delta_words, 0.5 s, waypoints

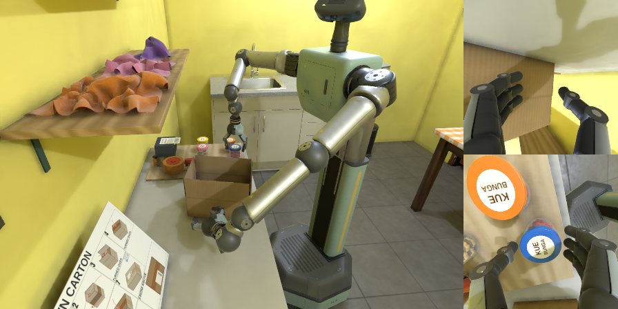R 13 710 1316, 0 100 -1, 99 0 -16, 77, tips 0 -49 145, 23 47 147, 0 47 147, -23 47 147. L -106 710 745, -38 42 82, -91 0 -42, 59, tips 0 39 145, 23 -38 147, 0 -38 147, -23 -38 147. Base. Camera 786, 0 50 87, 100 1 0

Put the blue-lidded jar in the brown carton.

R near 1 tipaway 0 close 14t500509500i500492500m500492500r500491500 L right 1 tipaway 0 open 1t500500500i500500500m500500500r500500500 B500500500
